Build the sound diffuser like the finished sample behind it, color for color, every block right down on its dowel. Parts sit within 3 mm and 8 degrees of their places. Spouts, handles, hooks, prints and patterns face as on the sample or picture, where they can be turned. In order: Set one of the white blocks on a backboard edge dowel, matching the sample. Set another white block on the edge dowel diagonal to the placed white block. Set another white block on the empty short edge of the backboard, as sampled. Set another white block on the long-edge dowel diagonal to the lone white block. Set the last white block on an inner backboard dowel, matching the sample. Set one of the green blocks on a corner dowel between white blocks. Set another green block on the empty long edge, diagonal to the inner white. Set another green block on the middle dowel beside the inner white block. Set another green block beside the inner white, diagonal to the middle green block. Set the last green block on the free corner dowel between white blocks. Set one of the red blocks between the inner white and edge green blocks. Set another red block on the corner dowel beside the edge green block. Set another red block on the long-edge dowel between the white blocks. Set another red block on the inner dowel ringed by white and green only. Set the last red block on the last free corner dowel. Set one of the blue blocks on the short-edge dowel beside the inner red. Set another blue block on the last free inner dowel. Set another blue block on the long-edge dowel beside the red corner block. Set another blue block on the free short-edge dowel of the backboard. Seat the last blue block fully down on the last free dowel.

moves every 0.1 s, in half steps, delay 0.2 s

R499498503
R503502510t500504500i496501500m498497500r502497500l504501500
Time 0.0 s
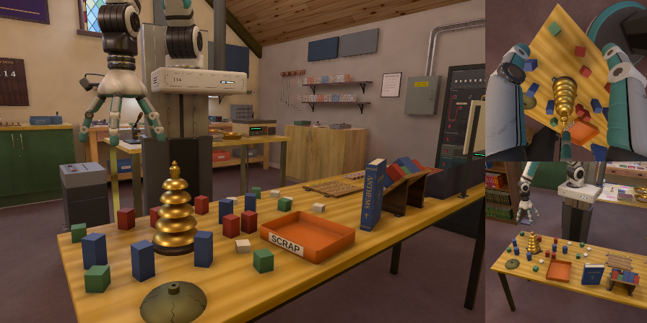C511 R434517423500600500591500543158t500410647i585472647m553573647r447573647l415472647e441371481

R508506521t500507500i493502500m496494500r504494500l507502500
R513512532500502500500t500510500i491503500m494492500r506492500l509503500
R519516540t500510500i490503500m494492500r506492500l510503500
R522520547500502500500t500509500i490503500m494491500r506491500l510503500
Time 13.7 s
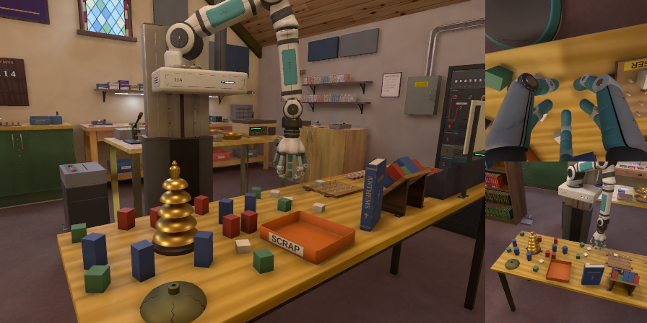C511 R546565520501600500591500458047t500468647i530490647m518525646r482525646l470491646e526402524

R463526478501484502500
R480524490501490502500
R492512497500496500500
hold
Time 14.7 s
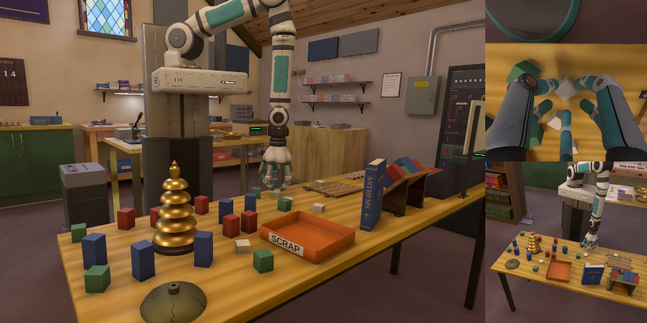C511 R535571514500600500596500471047t500468647i530490647m518525646r482526646l470491646e527407515

R498518501t500502500i498501500m499499500r500499500l501500500
R498510501t500505500i495502500m497496500r502497500l504501500
R498506501t500506500
Rt500506500i495501500m497496500r503497500l504501500
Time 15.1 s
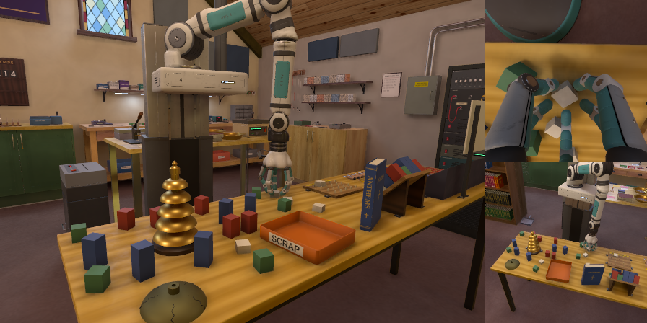C511 R535576514500600500596500472047t500469647i530490647m518525646r482525646l470491646e529412515

Rt500505500i495501500m497496500r503497500l504501500
Rt500506500i495501500m497496500r502497500l504501500
Rt500501500i495502500m500500499r502496501l504501501
Rt500500499i495502500r499500500l504501500
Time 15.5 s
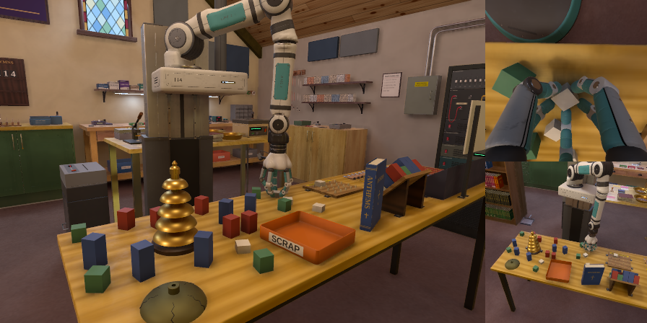C511 R535577514500600500596500472036t500475647i524492647m515521647r484522646l474492646e529413515

Rt500502498i498501499m499498499r500499499l501500499
R498496501t500514494i485505492m490486493r509487492l514504492
R502480504500504500500t500523488i473508482m483475484r517476483l526508483
R510464506500510500500t500529483i464511473m479469475r522469475l535511475
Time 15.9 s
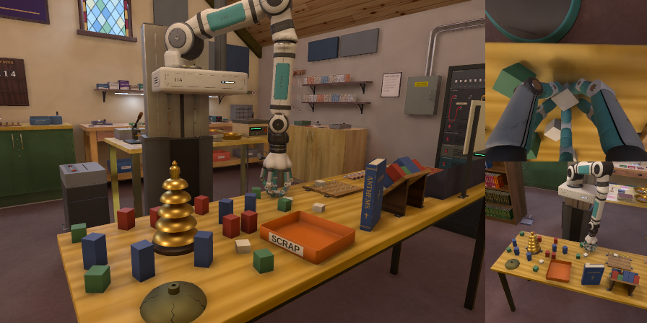C511 R535577514500600500596500472036t500475647i522493648m515521646r485522647l477493647e529413515

R531458514499516498500t500529482m484470477r516471478
R554458521499522498500t500524487i472506482m495477488r504479489l528506483
R576462528500530500500t500523488i475501485m498480491r501482492l525501486
R587468534500534500500t500524486i473501483m498479489r501481490l527500484
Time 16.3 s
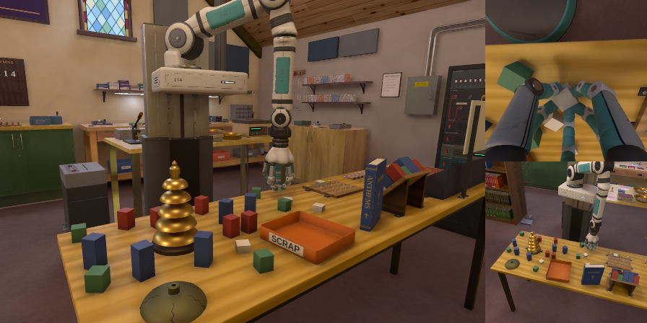C511 R539571515500600500594500466025t500476647i520498645m506517644r494517643l479497645e527407517

R593474537500534500500t500528483i470502480m496476486r504478488l530502481
R596480538500534500500t500531480i467503476m494474483r506476485l533503477
R593488537500534500500i465504474m494473482r506475484l535504475
R588496535502532499500i465503474m495473483r505475485
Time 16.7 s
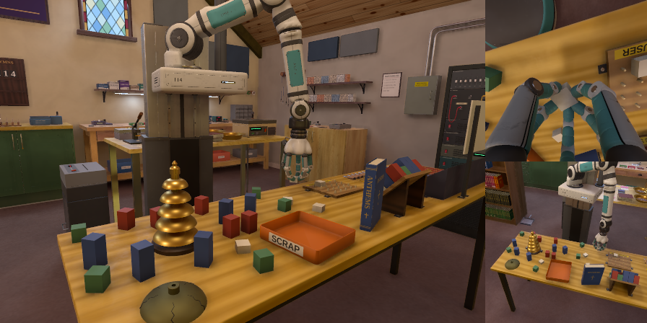C511 R558564522500600500583500444025t500475648i520497646m507517644r493517643l478496645e527404525

R576506528502528499500m496473484r504475486
R560512522499524498500
R536518516499516498500t500530481i467502477m499476487r501478489l533503477
R517520507502510499500t500525486i473499483m505482493r495484495l527501484
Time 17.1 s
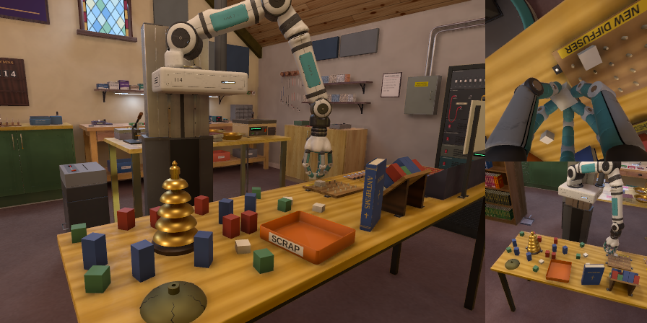C511 R577564529499600500567500426024t500475648i520497645m506517644r493517643l479496645e530410531

R505512502i472499483r494484495
R500502500499502498500m506482494r494484495
Rt500526485m506482494r494484495l528500483
hold
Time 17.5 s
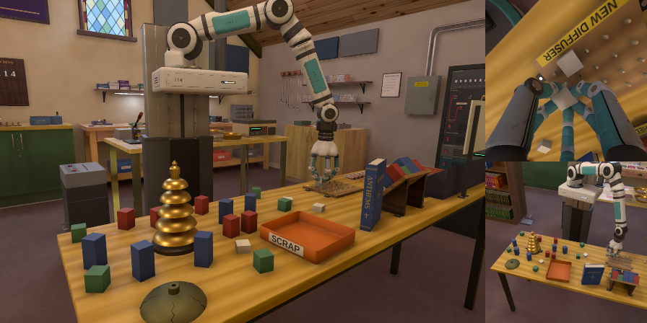C511 R583568531499600500560501420025t500475648i520496646m507516644r493516644l478496645e532416532

hold
R499498498504498503500m504483494r495485495
R501500497506498504500i471499482
R500508500505498502500
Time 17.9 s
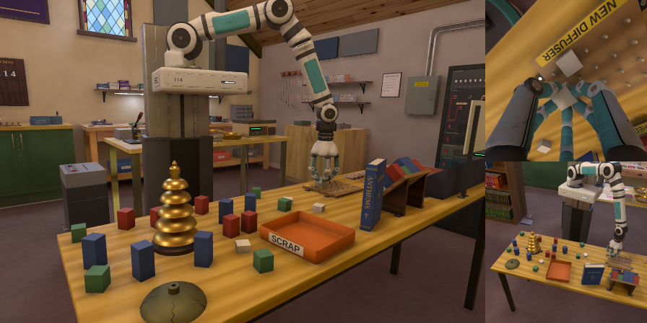C511 R583567531500600500560500420026t500474648i520496646m510516645r490516644l479495645e532416533

R498516501t500527484m504484494r495486495l529499483
R498516501
R498512501
R496512502
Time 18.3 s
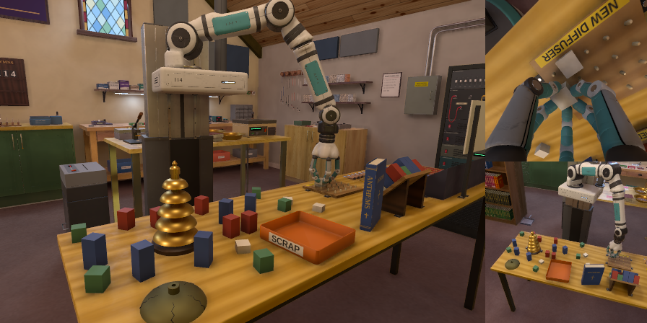C511 R583570531498600503561504421026t500474648i520496646m510516645r490516644l479495645e533419531

R496516502r495487496l529498482
R498518501
R496522502t500528483i469499480m503483494r496486495l531498481
R494528501t500531481i466500477m502481492r498483493l534499478
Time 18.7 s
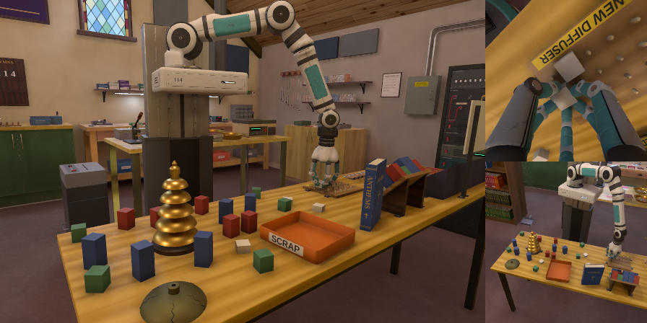C511 R583573531498600503561503421026t500474648i520496646m510516645r490516644l479495645e534421531

R494530501t500533479i463501473m500478489r501481491l537500474
R494528501t500532481i467509475m483474477r517475478l533509476
hold
hold
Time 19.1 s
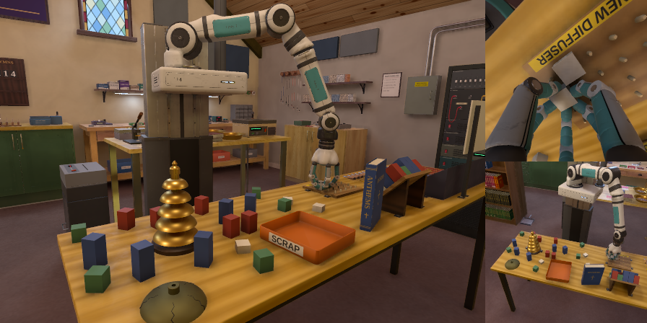C511 R584575531499600503561503421026t500474648i519496645m509516644r490516644l478494645e534424531

hold
R494516501t500524487i475505484m490480486r511480486l527505484
R496510500t500509496i491502496m496492496r504493496l510502496
R496506500t500499500i500500501m500499500r500499500l501500500
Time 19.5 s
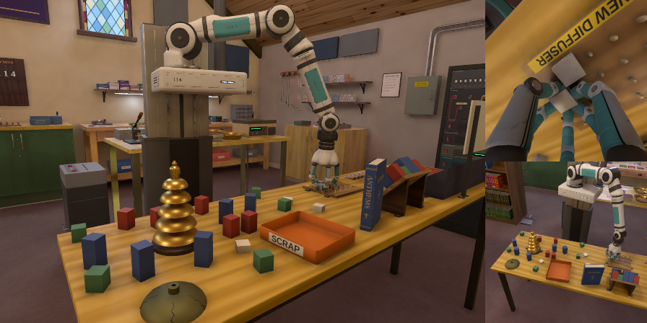C511 R584576532499600503561503421024t500475647i519498644m506517643r493516643l478497645e534425531

R496502500m501500500r499500500l500499500
R496500500t500499500i501500500m501500500r500501500
R496498500m501500499r500500499l500500499
Rt500498499i503499499m502502499r498502499l499499499
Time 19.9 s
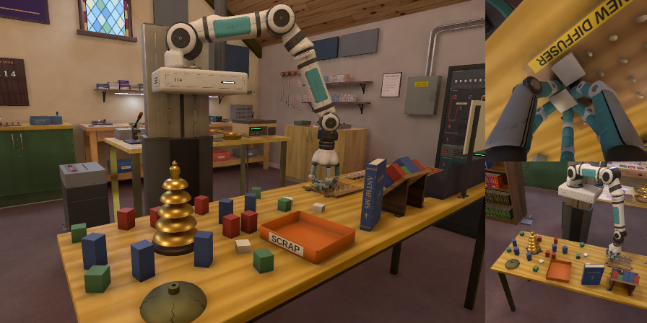C511 R584576532498600503561504421028t500473648i520497645m506518644r492518644l476496646e534424531

R498494501t500495499i506496501m506505501r496504501l496497500
R498476501i508494502m509506503r493505503l494495501
R497458499t500496499i509493502m508504503r493504503l496496501
R493454486500496500500t500500499i504496502l499498501
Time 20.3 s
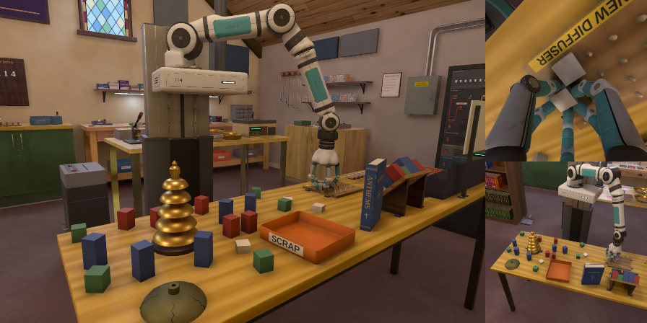C511 R584575531498600503561504421035t500470647i523495644m510521644r490520643l474494645e534424531

R489458468500494500500t500500499i503498501m504502501r496503501l499499501
R481466442500490500500t500500501l499499501
R474476422497488499500t500500501
R471484407497486499500
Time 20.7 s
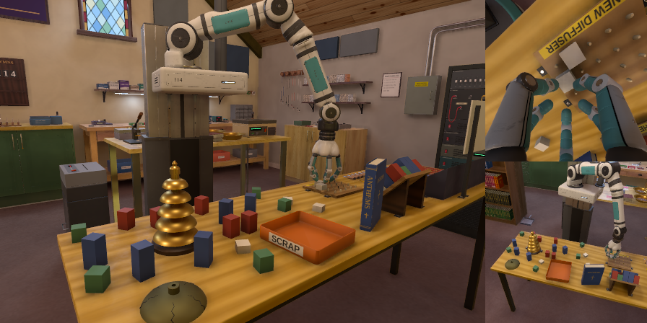C511 R582565527498600503563503423044t500468646i530490647m517524646r483524646l470491646e532415529

R470490401499484498500
R467498398497484499500r499500500
R467504398497484499500
R469510402497484499500
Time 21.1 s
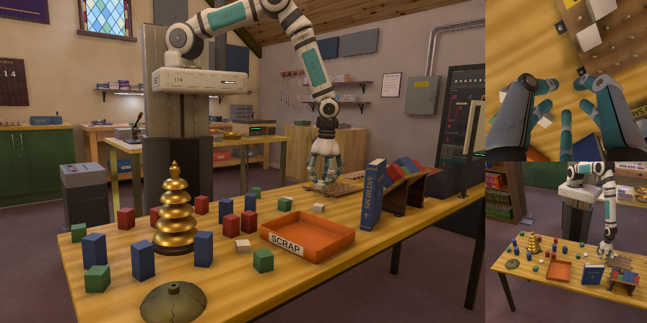C511 R576563506499600502572502430046t500468647i530490647m518525646r482525646l470491647e529411517

R471516407497486499500
R474520424497488499500
R480522441499490498500
R487524464499492498500
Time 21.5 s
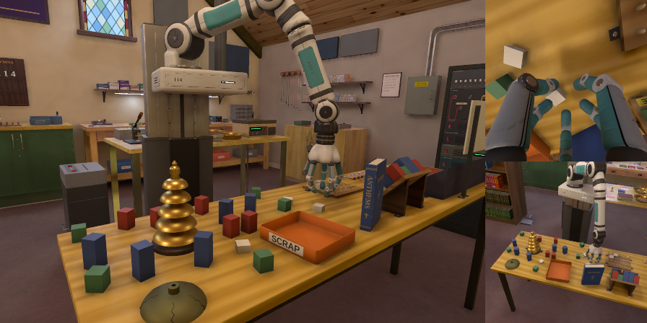C511 R569566484500600501579501439047t500468647i530490647m518525646r481525646l470491647e525412504

R491522482
R497512493498498501500
hold
hold
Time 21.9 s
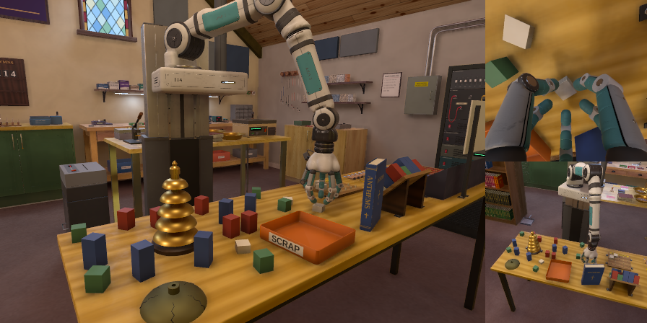C511 R567571477500600500582500443047t500468647i530490647m518525646r481525646l470491647e524417497

hold
hold
R499510503
R499522503499502498500
R498524501
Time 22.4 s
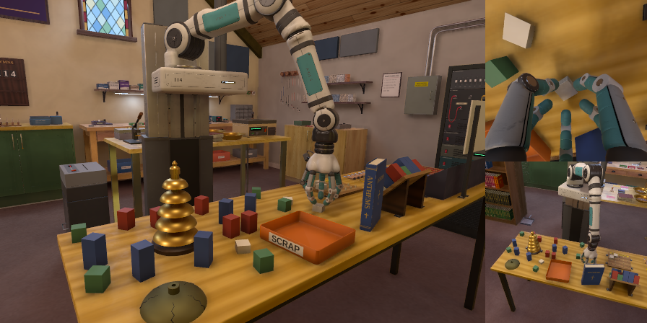C511 R567571477500600500582500443047t500468647i530490647m518525646r481525646l470491647e524418497

R496518502t500503500i498501500m499499500r501499500l502500500
R496510502t500506500i495502500m498496500r503497500l505501500
R498506501
Rt500506500i495502500m497496500r503496500l505502500
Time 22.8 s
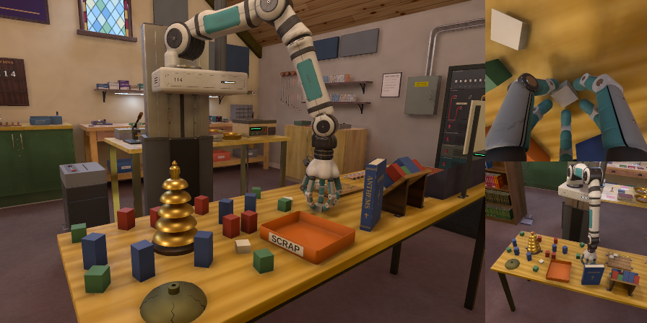C511 R567576477500600500582500443046t500469647i530490647m518525646r481525646l470491647e525422497

Rt500506500i495502500m497497500r502496500l505502500
Rt500506500i495501500m497497500r502496500l505502500
Rt500500499i495501500m501500500r499500500l505502500
Rt500503498i498500499m499498499r501498499l502500499
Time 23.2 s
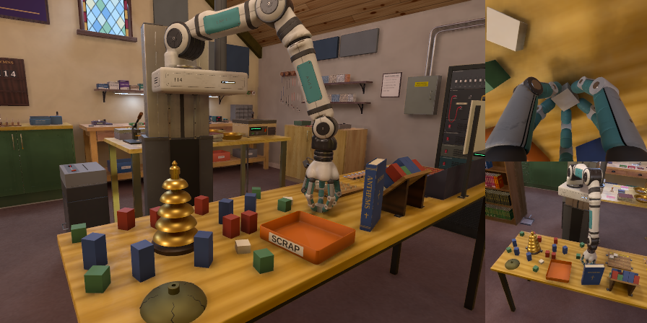C511 R567577477500600500582500443036t500476647i524492647m516521647r484522647l476492647e526423497

Rt500513493i485505492m491486492r510487492l515504492
R498496501t500523488i473509482m482475483r518475483l527508482
R501480506t500529482i465511473m478469474r521469474l535511473
R505464515500502500500i466510474m484471477r515471478
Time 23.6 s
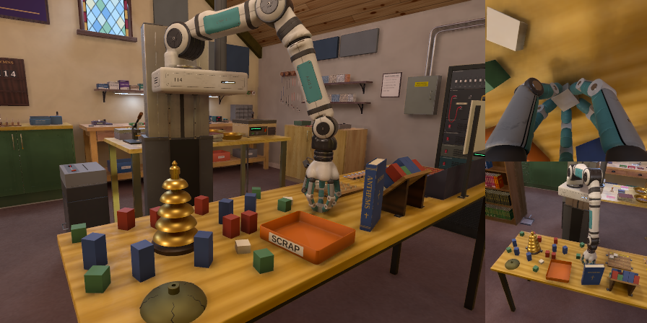C511 R567577477500600500582500443031t500477647i522494646m513520646r487520646l478493646e526423497

R516460534500506500500i466507476m492473482r508473483l534508475
R528464553500508500500i467503477r507474483l534503476
R539470572501508502500m494473483l535502476
R544474583501510502500
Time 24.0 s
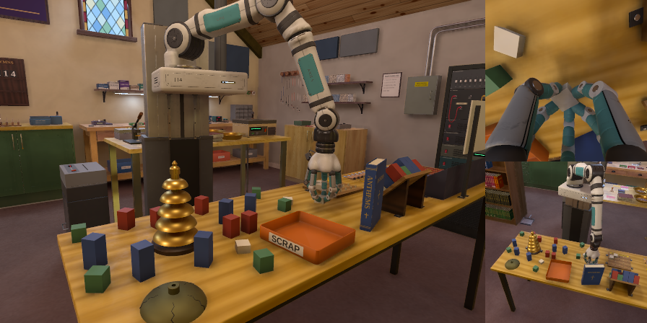C511 R570571483500600500580499440025t500476647i521499644m506518643r494518643l479498645e526418500

R547478588500512500500t500530481i466503477m495473484r506474484
R550480591501510497500
R549484592502510499500i466503476m496473484r504474484
R549488592500512500500
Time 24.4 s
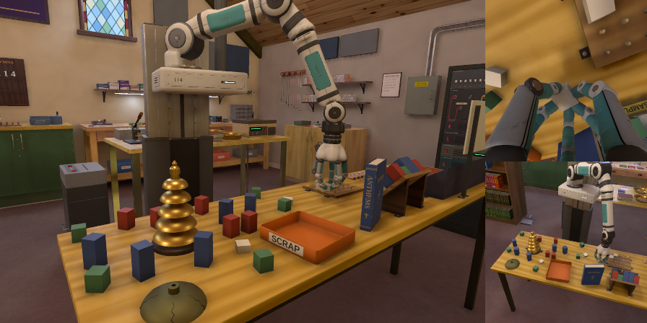C511 R581566501500600500575500434025t500476647i521498645m506517643r493517643l479497645e529415512

R549492592500510500500t500531480i465503476m497473485r503474485l536503475
R549494592502510499500
R549498592502510499500i465503475m499474485r502474486
R550500591500510500500
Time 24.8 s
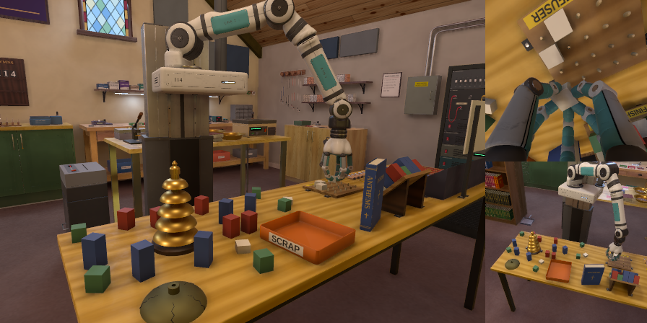C511 R592564521500600500570500428025t500476647i521497645m506517644r493517643l479496645e532417525

R547506588500510500500i464502475m500474486r500475487
R543508581501510497500
R537512569501508497500t500532479m502474487r499475487l536503475
R529514555502508499500
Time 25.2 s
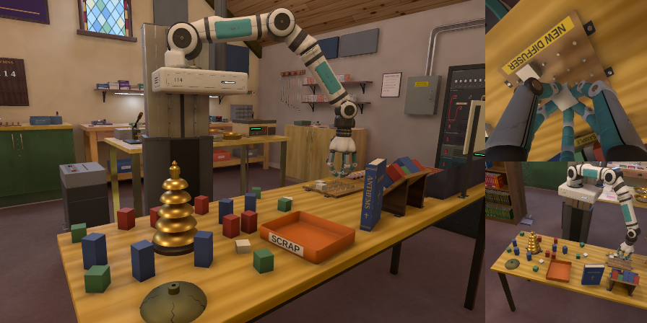C511 R604565541499600500564500423025t500475647i520497645m507517644r493517643l479496645e535425537

R516518534i465502475m503474487r498475488
R509518518499502498500
R502510508499502498500m504475488r496476489l536502474
R499502503
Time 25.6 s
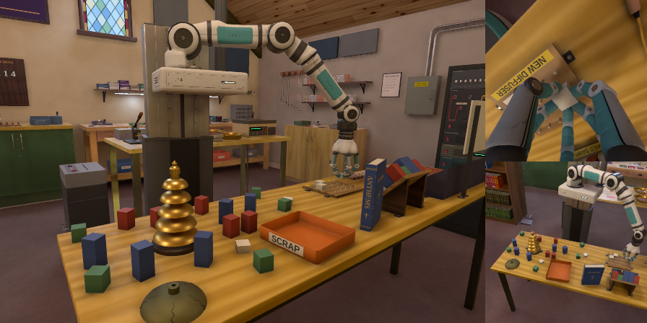C511 R610569551500600500560500420025t500475647i520496645m507516644r492516643l479496645e535435543

Rt500533478i464501475m505475489r495476489
hold
hold
R498498496503498501500
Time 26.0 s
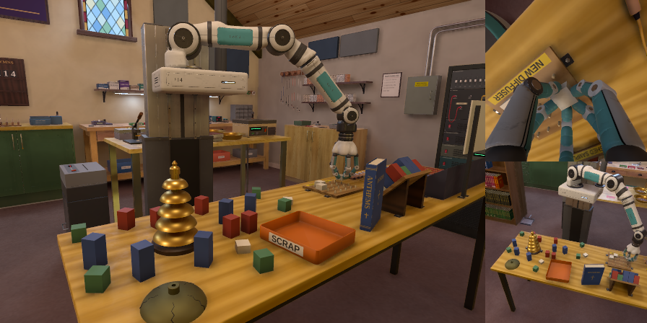C511 R610570552500600500560500420026t500474648i520496645m509516644r490516644l479495645e535437544

R500500496504496503500m503477489r498478490l536502475
R500506496
R499510498i464501474l536501474
R498514501
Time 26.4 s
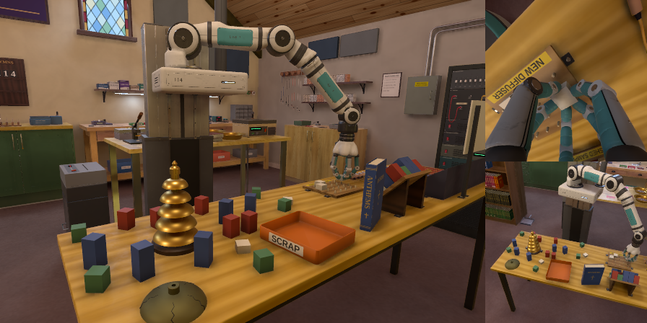C511 R610570551499600501561502421026t500474648i521495645m510516644r489516644l479495645e536438543

R498516501t500535477i463500474m503478490r498479491l537501474
R498516501
R496524500
R494532501r497480491l537500474
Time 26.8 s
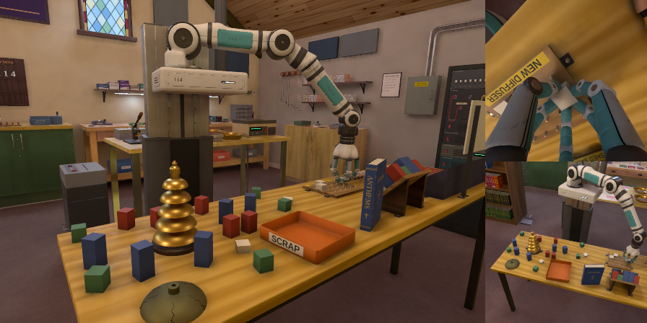C511 R610573551499600501561502421026t500474648i520495645m510515644r489515644l479495645e536441543

R493534499
R493528499t500532481i467509476m483475478r517475478l534509475
R493528499
hold
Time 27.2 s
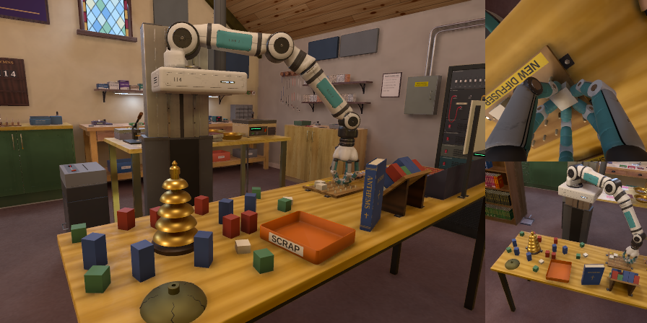C511 R611575551499600502561502421026t500474648i520495645m510515644r489515644l479495645e536444543

hold
R495516498t500525487i474505484m490481486r510481486l527505483
R496510500t500509496i490502495m497493496r504493496l510502495
R496506500500500500500t500499500i500499500m500500501r500500501l500500501
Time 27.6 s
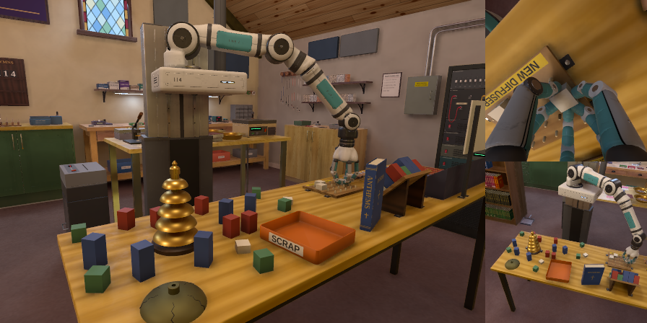C511 R610576551499600502561502421024t500475647i520498644m506516642r493516642l479497645e536445543

R496502500m501500500r499500500l500499500
R496500500t500499500i501500500m501500500r500500499
R496498500m500500499r500500499l499500499
Rt500498500i502499500m501502500r498502500l497499500
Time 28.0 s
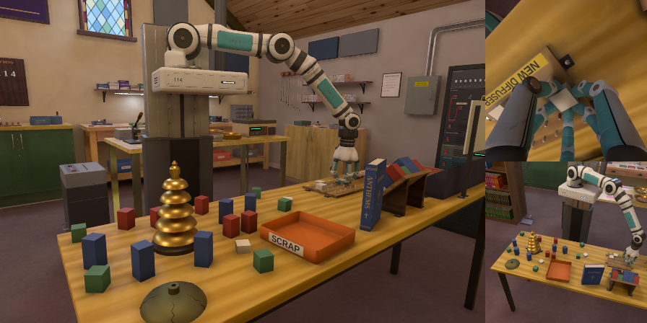C511 R611575551498600502561502421028t500472648i522497645m507517644r492517643l478497645e536444543

R498492501t500496499i504497500m505504501r495505501l495497500
R498474501i506494501m509506503r491507503l494495502
R495456498t500497499i504495501r493505503l495494502
R484450481500502500500t500500499m506503502r495502502l498497501
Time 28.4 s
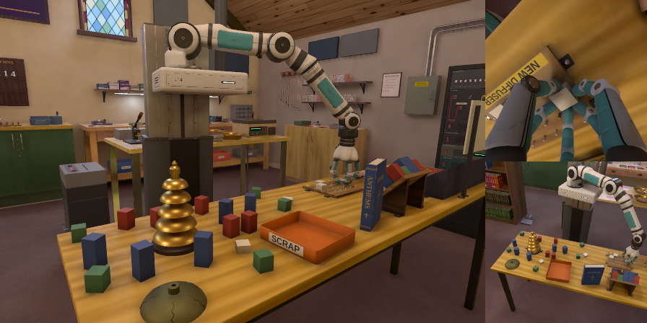C511 R610574551498600502561502421034t500470647i525496645m509520644r489520643l475495645e536444543

R468456460500504500500t500500499i503498501m504503501r497502501l498498500
R453466438500506500500
R443476423500506500500t500499500
R437482415500508500500i501499500m501501500
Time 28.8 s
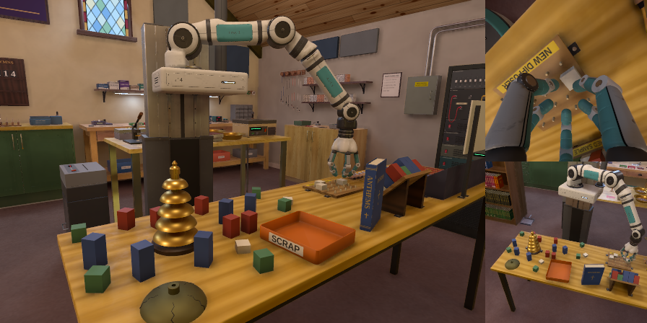C511 R606565546499600502559502420044t500469646i529491646m517524646r483524646l471491646e535431541

R436486413498508501500
R434488414498508501500m501500500
R434490414500506500500r499500500
R434492414500506500500
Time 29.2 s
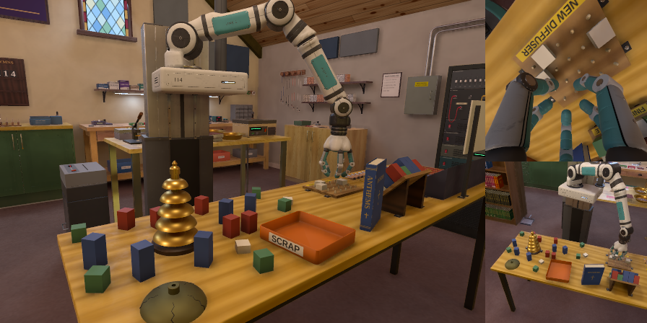C511 R592562527499600502555502416047t500468646i530490647m518526646r482525646l470491646e533418531

R434494414498508501500
R434494414498508501500
R434492414498508501500
R434494414498508501500
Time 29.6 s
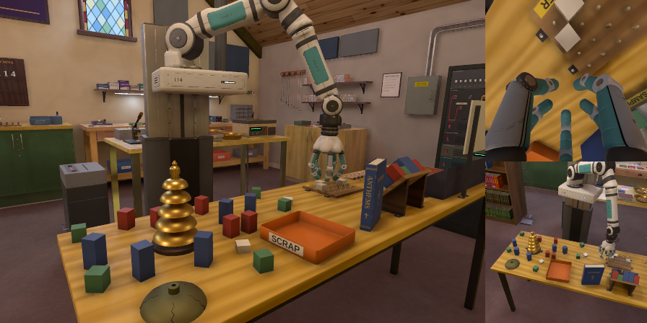C511 R578560508499600502550502413047t500468646i530490647m518525646r481525646l470491646e529410519

R434494414500508500500
R434496414500508500500
R434496414498506501500
R434496414498506501500
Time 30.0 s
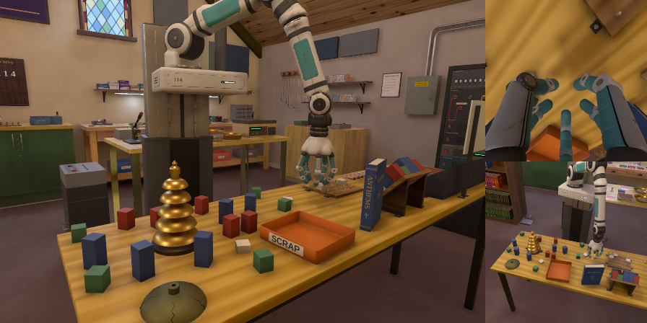C511 R564559488500600502545502410047t500468646i530490647m518525646r481525646l470491646e523405506

R434496414498508501500
R434496414497508499500
R434496414499508498500
R434498414500508500500
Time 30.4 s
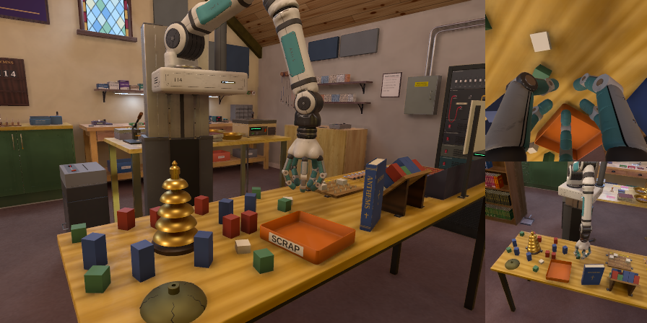C511 R550559469500600501540501408047t500468646i530490647m518525646r481525646l470491646e515403492

R436498413498506501500
R436500413498506501500
R434500414498508501500
R433500415498508501500
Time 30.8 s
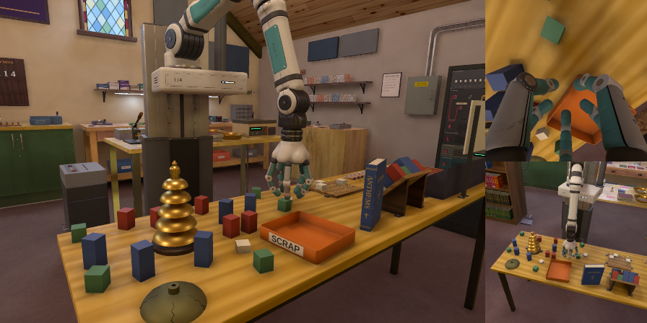C511 R535559449500600501535501406047t500468646i530490647m518525646r481525646l470491646e506403480

R434502414498508501500
R434506414500508500500
R435508416500506500500
R439514418498506501500
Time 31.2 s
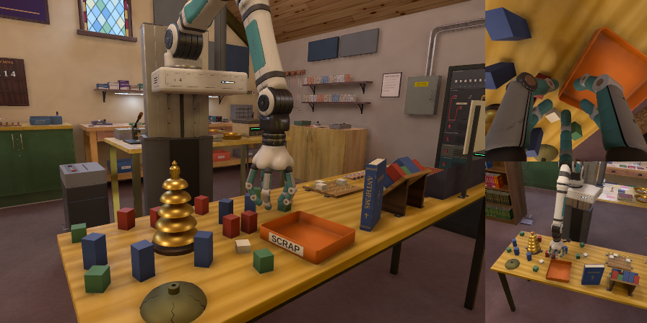C511 R521560430500600501529501404047t500468646i530490647m518525646r481525646l470491646e495406469

R443522423498508501500
R453532438
R464536457497504499500
R480532476497504499500
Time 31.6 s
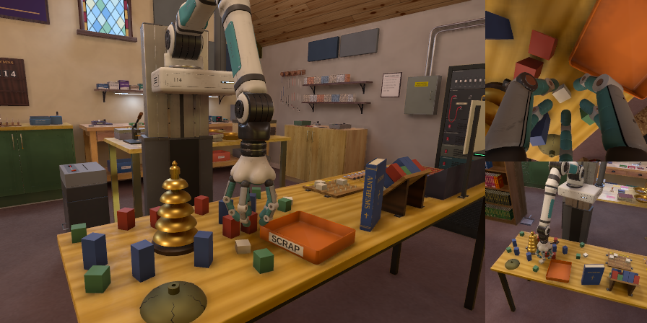C511 R508564413500600501524501403047t500468646i530490647m518525646r481525646l470491646e486412460

R490526489
R496514497
hold
hold
